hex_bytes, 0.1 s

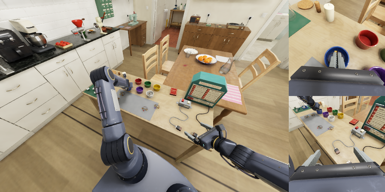R 293 545 230, -31 59 74, 90 -6 43, 110. L -172 683 750, -6 74 67, 100 0 8, 3. Camera 1515, 0 74 67, 100 0 0

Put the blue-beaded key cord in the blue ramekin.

8008008008008008000007F9800801800800800DDB
